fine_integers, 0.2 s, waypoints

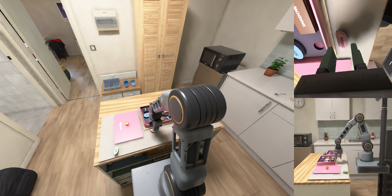R 382 1 975, -1 0 -100, -99 -13 1, 37. Base. Camera 21 146 1581, 73 -18 -66, -24 -97 0
38234,150,97456,23601,-20699,-121,3689,0,0,0

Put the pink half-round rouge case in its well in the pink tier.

38256,175,95731,23519,-20792,-118,3689,7,1,-6
